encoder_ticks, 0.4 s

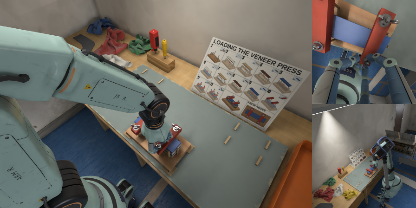R joints 14 -3 138 3 38 87, 274 -69 152, 0 0 -100, -22 -97 0, 26, tips 0 -20 147, 18 5 147, -18 14 148. Torso joints 262. Base. Camera 91 -270 741, 43 43 -79, 64 -76 -7
2203,2010,3613,2084,2475,3037,26,0,-20,147,18,5,147,-18,14,148,262,0,0,2048

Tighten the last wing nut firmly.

2201,2010,3614,2084,2475,3082,11,0,-20,147,12,21,145,-8,-5,139,262,0,0,2048
